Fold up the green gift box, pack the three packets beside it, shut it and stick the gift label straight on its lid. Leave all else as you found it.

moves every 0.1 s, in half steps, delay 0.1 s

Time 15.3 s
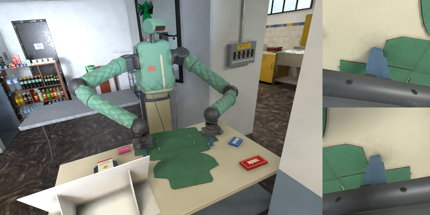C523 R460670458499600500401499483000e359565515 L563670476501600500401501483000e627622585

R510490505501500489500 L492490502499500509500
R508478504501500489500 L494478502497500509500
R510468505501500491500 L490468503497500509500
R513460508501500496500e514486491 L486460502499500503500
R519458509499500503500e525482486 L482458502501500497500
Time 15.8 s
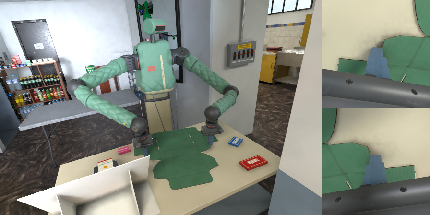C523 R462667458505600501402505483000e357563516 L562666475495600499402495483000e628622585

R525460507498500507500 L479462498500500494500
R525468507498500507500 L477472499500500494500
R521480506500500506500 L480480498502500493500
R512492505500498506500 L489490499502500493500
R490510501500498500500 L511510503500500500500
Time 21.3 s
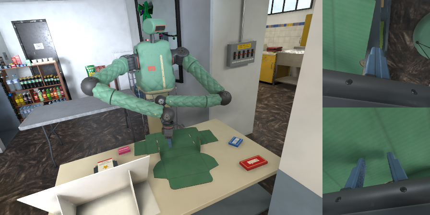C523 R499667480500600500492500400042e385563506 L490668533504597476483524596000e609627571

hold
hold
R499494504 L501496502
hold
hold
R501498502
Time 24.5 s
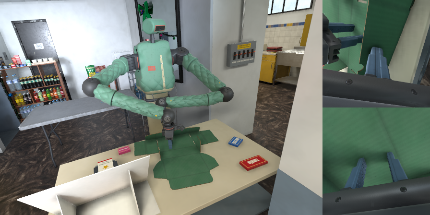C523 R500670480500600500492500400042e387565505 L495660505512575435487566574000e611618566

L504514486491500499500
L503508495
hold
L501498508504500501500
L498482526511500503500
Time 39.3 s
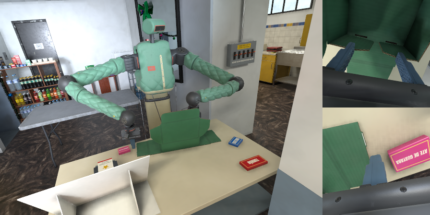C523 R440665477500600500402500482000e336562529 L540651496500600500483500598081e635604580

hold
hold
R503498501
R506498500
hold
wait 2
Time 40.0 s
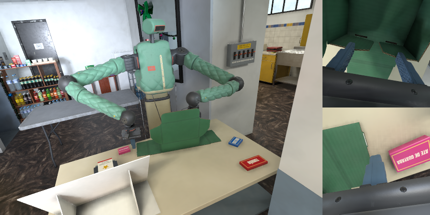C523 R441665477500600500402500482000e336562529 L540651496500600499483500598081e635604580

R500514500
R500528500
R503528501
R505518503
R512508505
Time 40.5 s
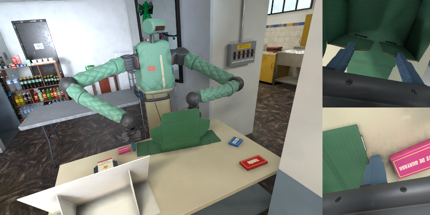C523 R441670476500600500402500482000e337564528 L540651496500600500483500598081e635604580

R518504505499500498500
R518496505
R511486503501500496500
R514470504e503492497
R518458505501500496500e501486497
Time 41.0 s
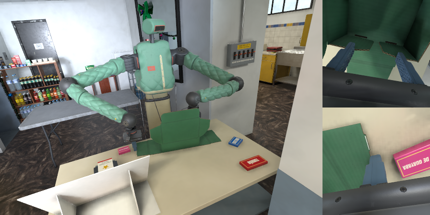C523 R442669477501600500402501482000e338565528 L540651496500600500483500599081e635604580

R527452506499500498500e510482491
R525458507499500503500
R501486502
R472518496
R470544497
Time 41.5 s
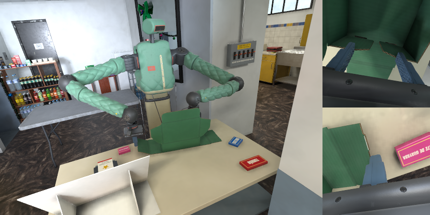C523 R444662477500600500402500483000e338560527 L540651496500600500483500599081e635604580

R487552500500500500500
R509534501500500500500e519520488
R522508504501500496500e517508488
R521492506503500482500e494510506
R514480504505500469500e472512524
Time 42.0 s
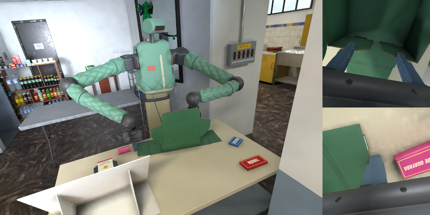C523 R443670477506600501402506483000e337565529 L540651496500600500483500599081e635604580

R514470504506500467500
R518470505505500469500
R527470506505500469500
R534468508505500469500
R541462510505500469500
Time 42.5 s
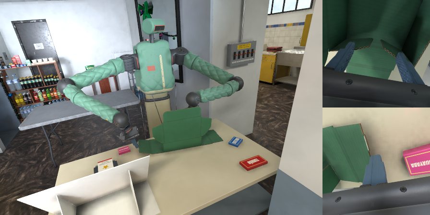C523 R448663478534594506408535484000e328568536 L540652496500600500483500599082e635604580

R547452508504500472500
R549444510e508496491 L504518505
R551438509500498494500e524482476
R561440508500498500500
R570444509499500504510
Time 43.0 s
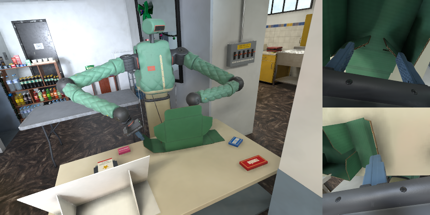C523 R459650479546588508413547484000e328566536 L540652496500600500483500598082e635604580

R570458509497500511500
R570470509495500518530
R562486510495500525500e580476441
R551498509496500527521e581476445 L504516505502500499494
R542508508496500527500e582482449
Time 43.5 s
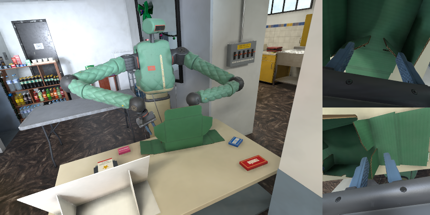C523 R478642481529595505406530483050e348558521 L540652496500600500483500598081e635604580

R532516507496500527515e578484454 L504518505502500499487
R523518505496500527500e572490463
R514518506495500525511e567496466
R510520505495500523500
R506526505494500521492
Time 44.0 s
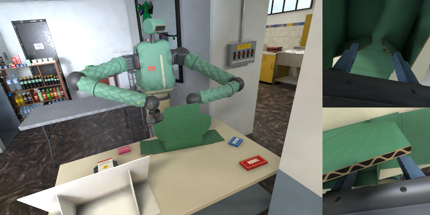C523 R484647482508600501402508482076e362554513 L541653496500600500483500599067e635605580

R511524501489500512500 L499512504
R513536502484500503481
R511538501478500496500
R506540498471500494491
R501538496468500493500e506524500
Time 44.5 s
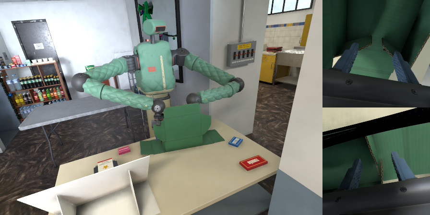C523 R487657482502599487402500482049e369557510 L541653496500600500483500598067e635605580

R498534494467500494493e504524501
R494526495469500495500e501526502
R492522496473500494491e495528504
R492510496477500495500
R493506498480500498492
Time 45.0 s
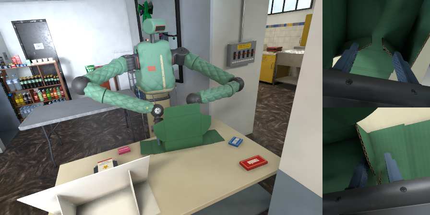C523 R486665480508591458402500482032e367563511 L541653496500600500483500598067e635605580

R493500498489500497500
R492498501496500499492
R491498499
R492498501
R492498501
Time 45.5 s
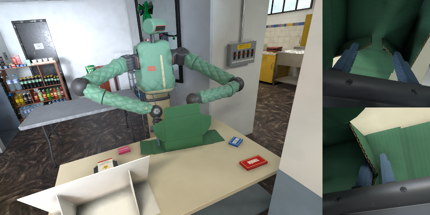C523 R484665479508588454402500482016e365564512 L541653496500600500483500598067e635605580

R492498501500500500492
hold
R496498501500502500495
R496498501
R493498498501502502500
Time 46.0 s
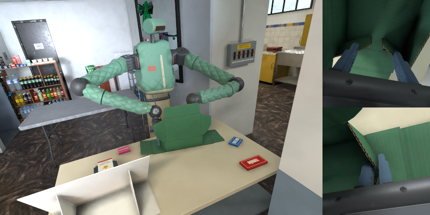C523 R484665480510588454402501481010e364564513 L540653496500600500483500599067e635605580

R493498498501502502504
hold
hold
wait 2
R500498500499504503510 L506512506
R506496500499504503514 L513512507
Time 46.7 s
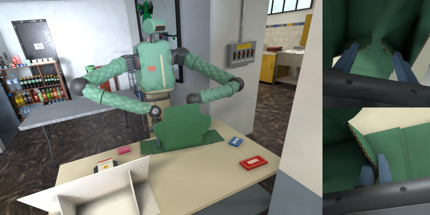C523 R484665480510588454402501480010e364564513 L540653496500600500483500599068e635605580

R514494504 L517514507
R514492506501502502504 L521516508
R512490505e520496491 L523518507
R510484505e515492493 L521520508
R502468514e499484498 L517522507
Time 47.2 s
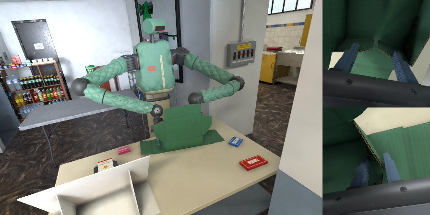C523 R486664480508588454402500482028e367564512 L544653497500600500483500599066e637604582

R495448525e488474502 L511522507
R489422537e481462506
R479408540504500501491e468454512 L502522506
R448422521516500503500e447450523
R415450497529500506482e428456537 Le493510498
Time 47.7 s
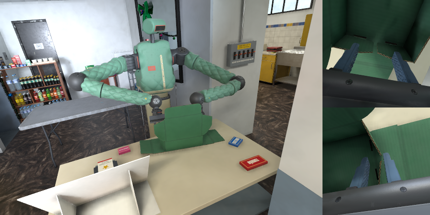C523 R483646488508590456402500482028e358552515 L546653497500600500483500599066e638603583

R398478476535500506500e427472542
R394504469538500507497e437488539 Le493514498
R404534469535500506500e460506525
R418560472531500505495
R428584479527500506500 L504522505
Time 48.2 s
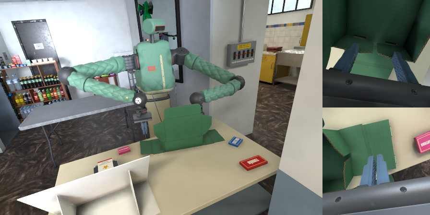C523 R459645481503599483402500482004e343547524 L546653497500600500483500598066e638603583

R444586482523502505500
R472572490
R494554500503500501500e519526488
R501526504
R503504501
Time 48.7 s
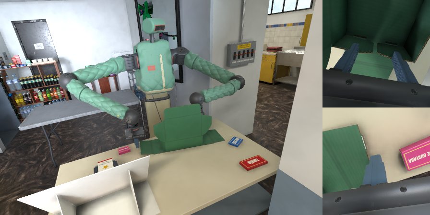C523 R446666477500600500402500482000e342557524 L546653497501600500483500598066e638603583

hold
R501498502500500500500
R501498502
R503510503
R504520507
R511516507501500496500
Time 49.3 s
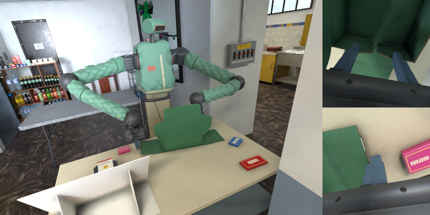C523 R447668477500600500402500482000e343558524 L546653497501600500483500598066e638603583

R516504505501500489500
R520494504505500475500
R521484506507500462500
R525478507507500456500e458530534
R530474507506500454500e467528529
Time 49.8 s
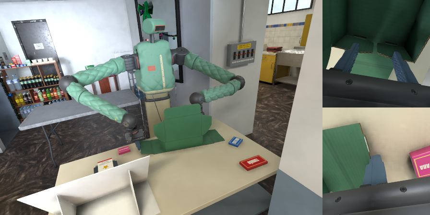C523 R449669478517599503403517483000e337562528 L546653497501600500483500598066e638603583

R532472507505502463500
R533468506504502472500
R538460507503500482500
R540450508501500491500
R544438507
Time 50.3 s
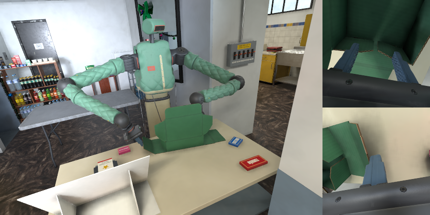C523 R456661479545589508412546485000e330566534 L546653497501600500483500598066e638603583

R546436506e524480478
R530458503e521484481
hold
hold
hold
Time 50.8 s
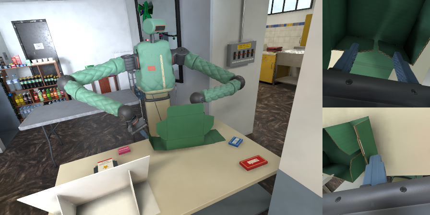C523 R464650480546588508413547485000e333562532 L547653497501600500482500598067e638603583

R526482509500500500500 L499522504
R552466513499500503500 L502522506
R565462513498500507500 L504522507
R562468510499500509512 L506522506
R559476509498500513500e563476455 L504522505
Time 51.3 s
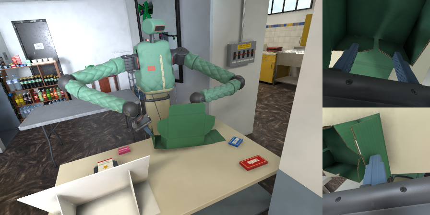C523 R474644482543590507411544485000e341559526 L547653497501600500482500598068e639603584

R554484506497500518529e571474452 L502522506
R548492506498500520500e573476454
R540500506496500520520 Le494514500
R538508507495500525500e579484458
R534514508496500527515
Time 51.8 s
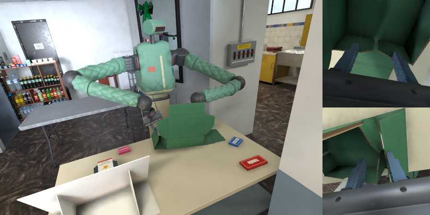C523 R486642483529596505406529484050e355552517 L547653497501600500483500598066e639604584

R524524509496500527500 L504522505
R516518503495500523511
R509520503495500523500
R505522503496500520492
R509528501491500511500
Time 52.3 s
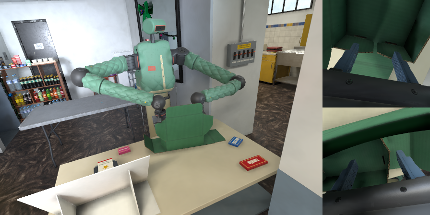C523 R492648484506600501402506483076e373548509 L548653497500600500483500599066e639603584

R513534500484500503481e534514489
R510538497476502497500e523512493
R507538496469500495491
R503542495469500495500
R498556494470500493491
